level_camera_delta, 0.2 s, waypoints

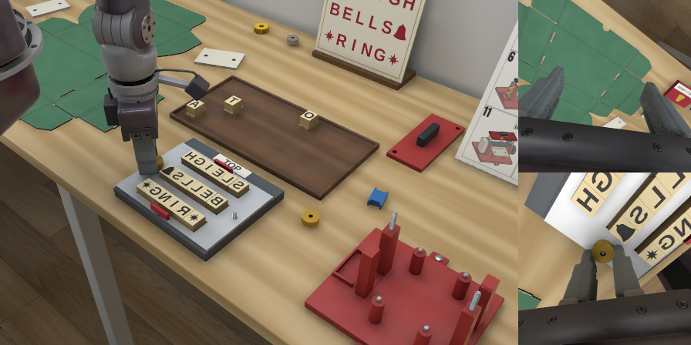R -175 561 669, 0 100 -1, 15 -1 -99, 23. L -504 344 932, 0 100 0, -95 0 30, 94. Base. Camera 1396, -1 66 75, 100 1 0

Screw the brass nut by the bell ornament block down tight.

R500500503500522500493 L501500500500500500500 B500500500
